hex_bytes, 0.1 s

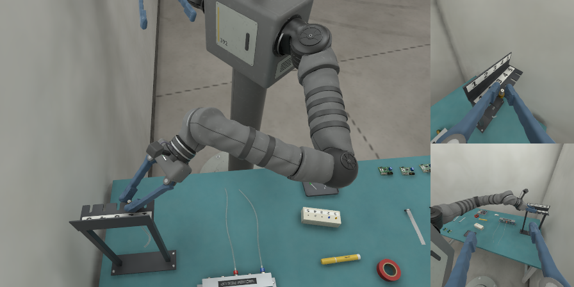R -130 447 746, 37 40 -84, -88 -13 -45, 124. L -207 638 303, -71 50 -49, -57 0 82, 12. Camera 977, -1 81 59, 100 1 0

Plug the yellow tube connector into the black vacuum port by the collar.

80080080180080080000080082A7E8800800800FFF
